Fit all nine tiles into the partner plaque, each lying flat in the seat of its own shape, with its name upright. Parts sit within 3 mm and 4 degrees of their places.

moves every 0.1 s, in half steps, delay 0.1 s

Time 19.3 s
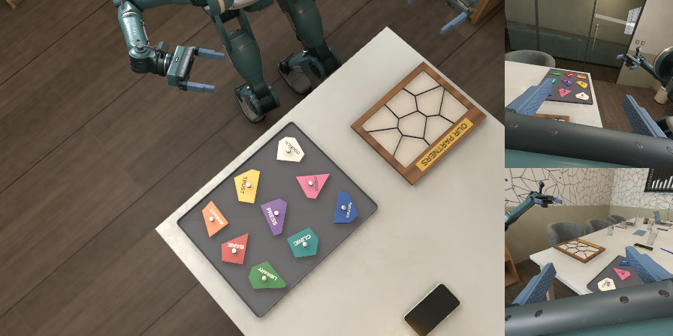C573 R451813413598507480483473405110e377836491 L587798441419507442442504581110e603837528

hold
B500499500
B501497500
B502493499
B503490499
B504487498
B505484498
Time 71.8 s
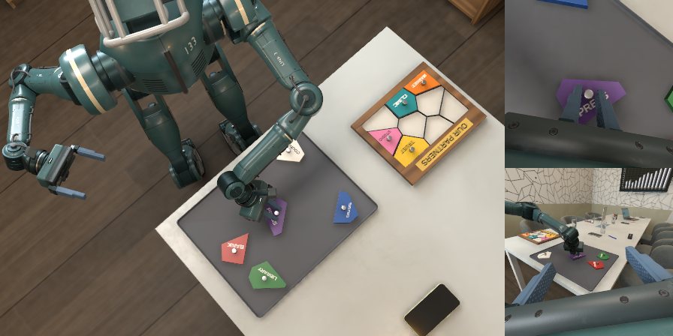C573 R370813342596507473475473407110e303836425 L486877328553582480465500406018e509813391

hold
hold
hold
L500482500
L504462502500502500500e513474502
L517448511500506500500e531462514
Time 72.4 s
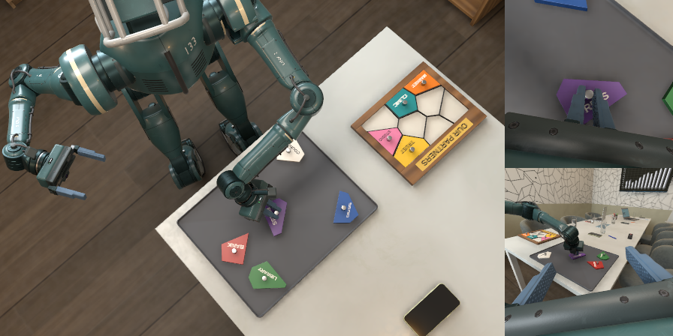C573 R370814342596507473475473407110e303836425 L486874328553582480464500407013e509813391

L537446521500512500500
L560454532500522500500
L577470543500528500500
L582484550502532501500
L582492550502532501500
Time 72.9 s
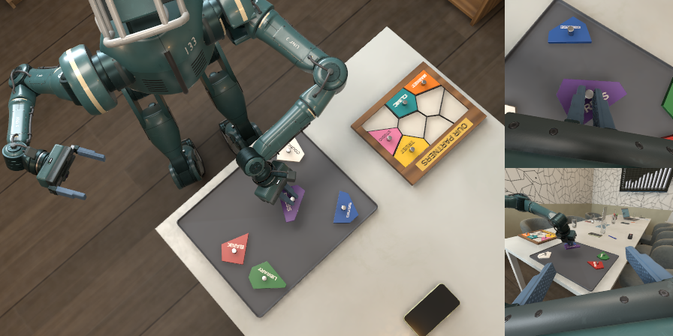C573 R370813342596507473475473407110e303836425 L501863337548582470447500415013e524803402

L580498554500532500500
L581500557500532500500
L580500558500532500500e545480624
L579500557500532500500
L577500561503532499500
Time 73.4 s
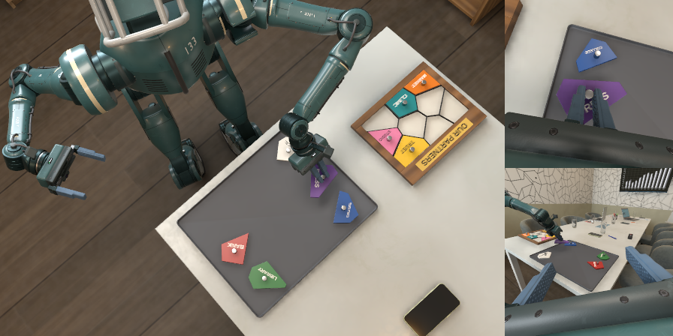C573 R370813342596507473475473407110e303836425 L523862352536582456424499435013e541799434

L576500563503532499500
L573500564500532500500
L572502565500534500500
L571500567500534500500
L572500570500532500500
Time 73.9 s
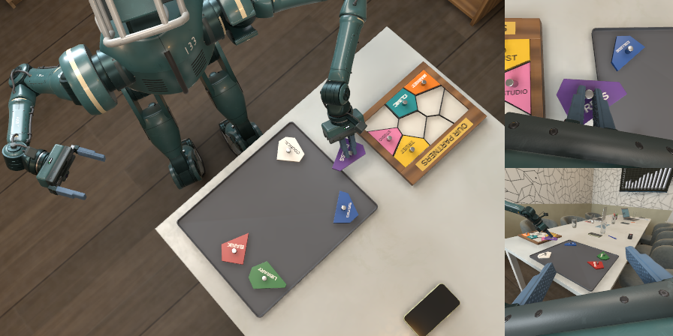C573 R370813342596507473475473407110e303836425 L543862370521582448407500462013e542797468

L571500572500534500500
L567500572501534498500
L566500574501534498500
L562502572500532500500
L552512562500528500500
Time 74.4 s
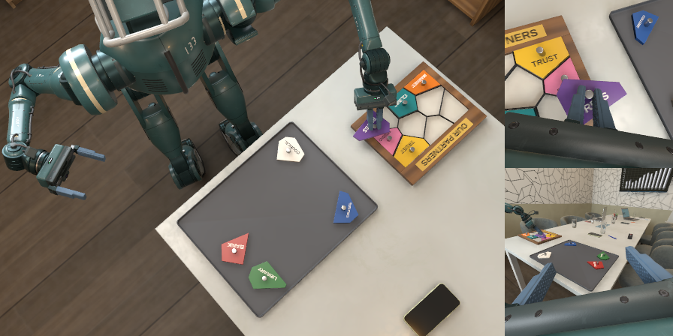C573 R370813342596507473475473407110e303836425 L562862390505582443400500492013e535797488

L536522545500522500500
L519528525503512499500
L504526509
L500516500
hold
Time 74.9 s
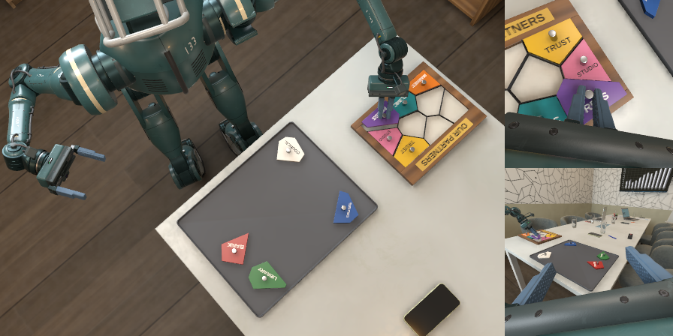C573 R370813342596507473475473407110e303836425 L568868399498583444400500504013e534797491

hold
hold
L500512500
L501524498
L503524499
L503518499
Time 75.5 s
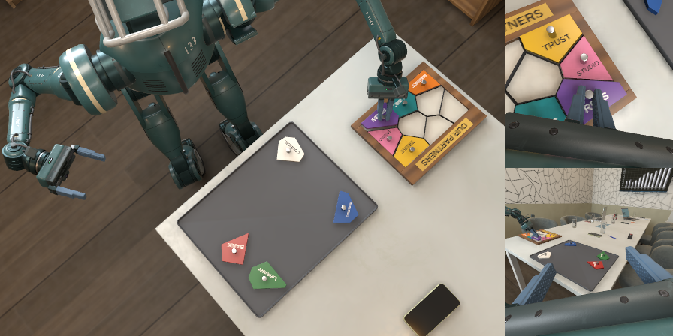C573 R370813342596507473475473407110e303836425 L568871398498583444400500504013e535797489

L500514500
L500510500
L500504500
hold
L500502500500500500500
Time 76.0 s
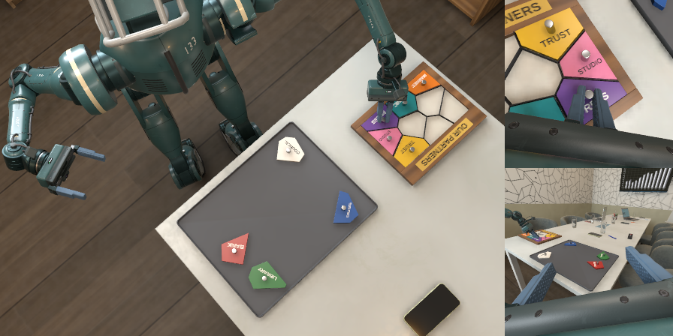C573 R370813342596507473475473407110e303836425 L569874398497582443400500504013e535797488

hold
hold
L500502500500500500510
L500502500500500500509
L500500500
hold
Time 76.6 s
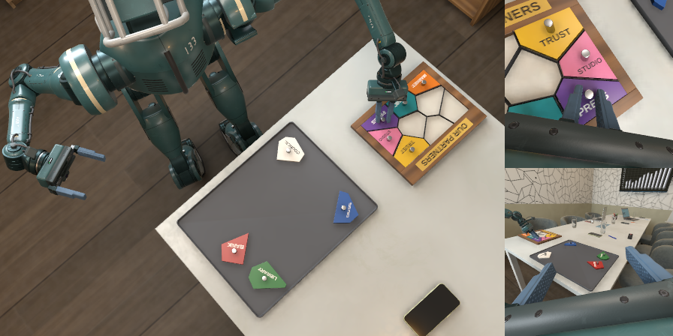C573 R370814342596507473475473407110e303836425 L569874398497582443400500504022e535797488

L500496500500500500510
L500482500
L496466498
L480454495500506500500
L458452490502512501500e489502517
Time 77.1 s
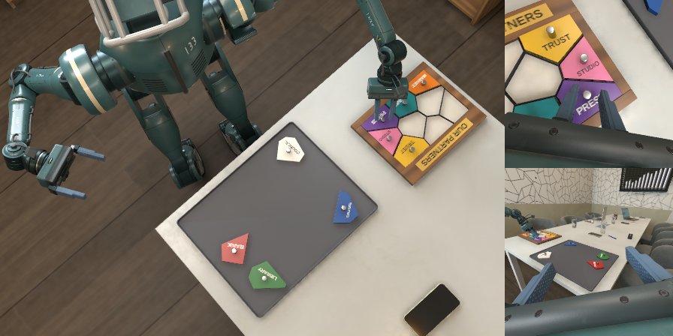C573 R370813342596507473475473407110e303836425 L568869398497582443400500505032e534797489

L434462485503518499500e490504515
L414476479503522499500e495502506
L403488478504524500500
L401498479504524500500
L401500479502526501500
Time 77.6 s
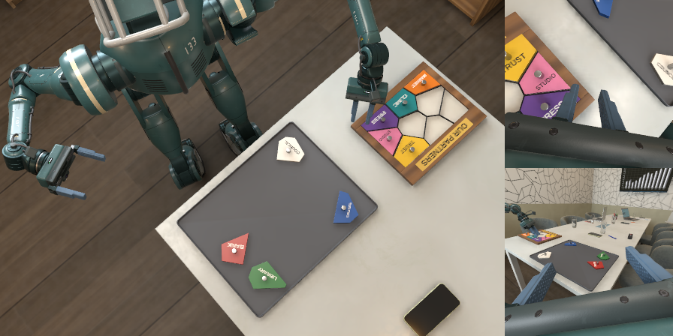C573 R370813342596507473475473407110e303836425 L546862393487584447403500524032e533797492

L402500477502526501500
L402500477503526499500
L403502478503526499500
L403500480503526499500
L403500478503526499500
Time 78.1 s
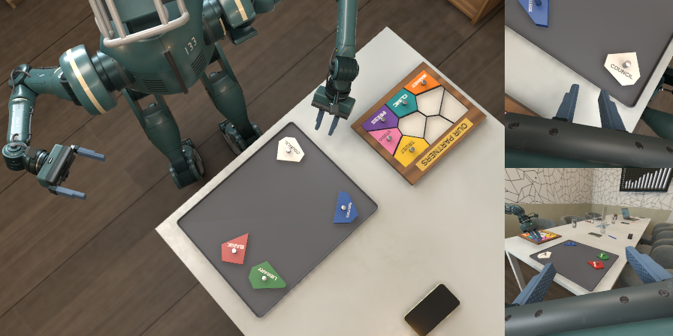C573 R370813342596507473475473407110e303836425 L520862387476585454412500547032e536797486

L409504481503524499500e521496445
L423508484503520499500e519494445
L445518488500514500500e515498456
L465524494500508500500
L486516497500504500500
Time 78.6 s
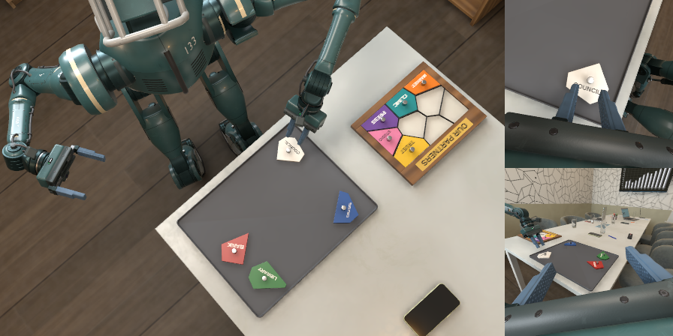C573 R370814342596507472475473407110e303836426 L499865382469587461421500562032e541797472

hold
hold
L500500500
L499502497
L489510486
L482522473
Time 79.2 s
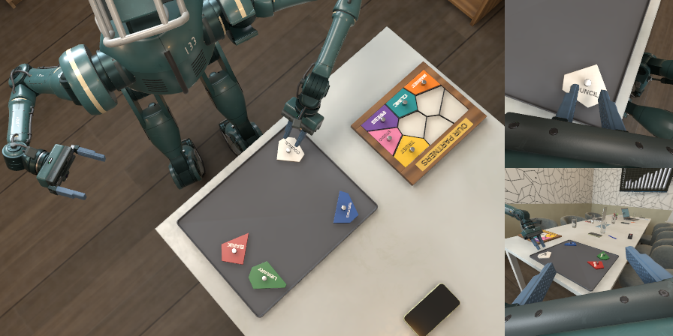C573 R370813342596507473475473407110e303836425 L498867381468586461422500563032e542797470

L485534477
L491540487500500500490
L498534495
L498522499
L500510500
